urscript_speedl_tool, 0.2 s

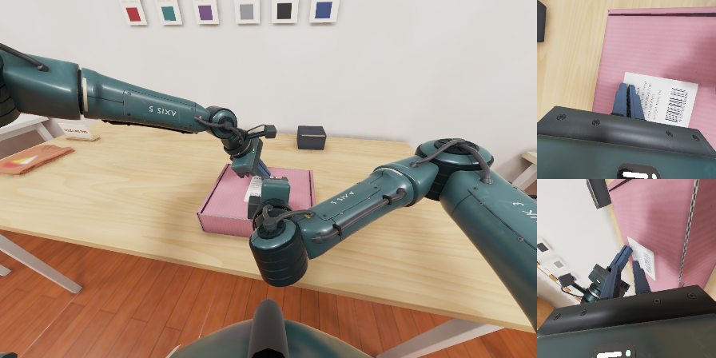R 4 278 316, -5 34 94, -8 93 -35, 22. L -8 316 426, 47 85 24, -15 35 -92, 3. Base. Head 0 38. Camera 1189, 0 62 79, 100 0 0

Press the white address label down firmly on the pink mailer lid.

speedl(in_tool([0.122, -0.110, 0.037, 0.03, 0.31, 0.11]), a=5) # right
rq_move(189) # right
speedl(in_tool([0.000, 0.000, 0.000, 0.00, 0.00, 0.00]), a=5) # left
rq_move(240) # left
set_base([0.000, 0.000, 0.00])
set_head([0.00, 0.00])
